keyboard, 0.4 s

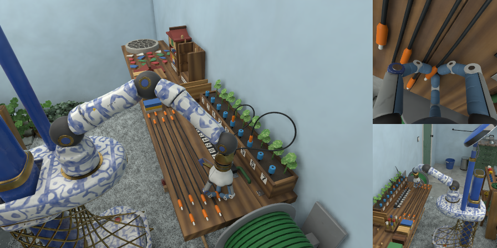R 97 750 521, -7 99 -9, 94 9 33, 13, tips 0 -15 132, 11 8 131, -12 8 131. Base. Camera 750, -2 61 79, 100 3 0

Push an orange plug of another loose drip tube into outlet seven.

> f1 x13 middle -1 0 0
